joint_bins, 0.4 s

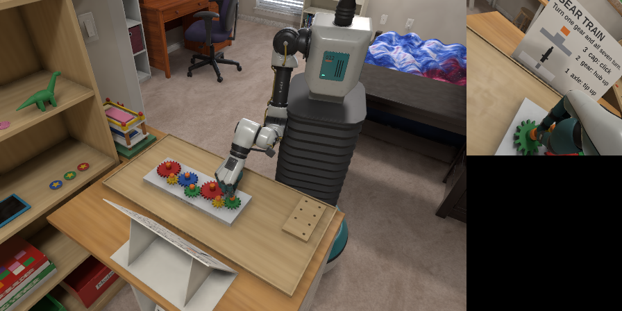R joints 17 -1 108 -13 -88 15, 502 -259 82, 0 0 -100, 95 -33 0, 0, tips 12 41 124, 17 50 125, 6 44 65, -10 42 58, -22 41 52. Torso joints 330. Base. Camera 1215 -57 886, -73 -20 -65, -28 96 1

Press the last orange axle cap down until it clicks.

123 128 122 128 139 130 0 128 125 129 128 129 128 128 128 129 128 128 129 128 128 128 128 128 128 128
